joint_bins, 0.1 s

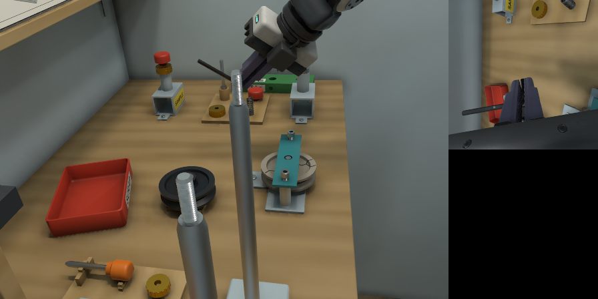R joints 51 108 -99 114 60 -51 -49, 843 71 150, 69 13 -71, -52 -59 -61, 6. Torso joints 611. Base. Camera 458 613 421, 54 -66 -52, -80 -59 -8

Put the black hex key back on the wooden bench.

128 125 128 127 126 129 89 0 128 128 128 128
